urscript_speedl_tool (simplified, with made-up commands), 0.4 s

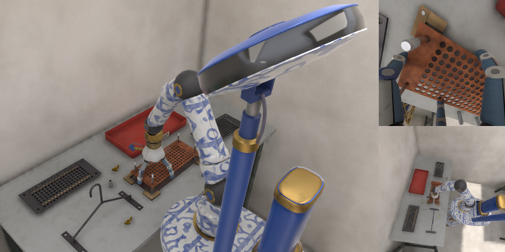R -77 1089 1072, 0 100 0, 65 0 76, 141, tips 0 -76 147, 71 37 146, -71 37 146. Base. Camera 1130, 4 61 79, 100 -7 0

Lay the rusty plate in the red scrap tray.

speedl(in_tool([-0.001, -0.002, -0.006, 0.00, 0.00, 0.00]), a=5)
rq_move(29)
set_thumb([0.000, -0.006, -0.001])
set_index([-0.001, 0.007, 0.000])
set_middle([0.001, 0.007, 0.000])
set_base([0.000, 0.000, 0.000])
